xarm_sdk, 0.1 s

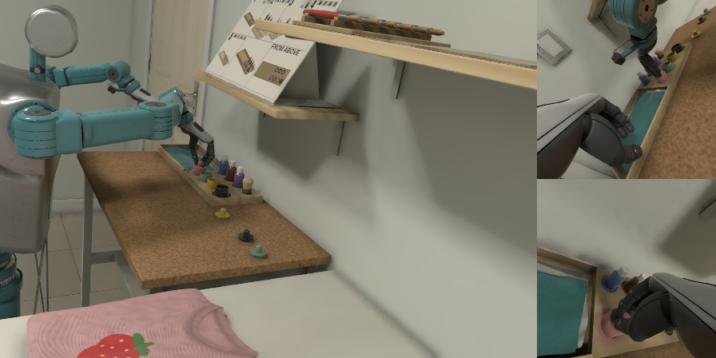R 623 53 66, 1 0 -100, 82 -57 1, 2, tips 15 37 123, 23 48 122, 5 60 125. L 525 288 123, 15 -9 -98, -85 49 -18, 23, tips 15 -28 124, 21 -65 125, 4 -66 125. Base. Camera 13 -1403 563, 49 81 -32, 87 -47 15
right.set_servo_cartesian([623.3, 53.3, 65.6, 179.3, -0.5, 55.5])
right.set_gripper_position(14)
right.move_thumb(15.3, 37.3, 123.3)
right.move_index(23.5, 48.1, 122.2)
right.move_middle(4.7, 59.6, 125.0)
left.set_servo_cartesian([524.6, 288.1, 122.5, -169.8, 0.1, -120.0])
left.set_gripper_position(205)
left.move_thumb(15.1, -27.5, 124.5)
left.move_index(21.0, -65.4, 125.4)
left.move_middle(4.0, -65.9, 125.5)
base.move(0.0, 0.0, 0.0)

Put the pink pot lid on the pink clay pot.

right.set_servo_cartesian([624.5, 52.3, 50.9, 179.6, 0.0, 55.4])
right.set_gripper_position(0)
right.move_thumb(17.7, 62.4, 112.4)
right.move_index(19.5, 39.6, 117.3)
right.move_middle(5.2, 47.9, 121.0)
left.set_servo_cartesian([526.5, 288.2, 121.9, -169.9, 0.0, -120.0])
left.set_gripper_position(204)
left.move_thumb(15.1, -27.3, 124.7)
left.move_index(21.1, -65.9, 125.3)
left.move_middle(4.3, -66.5, 125.5)
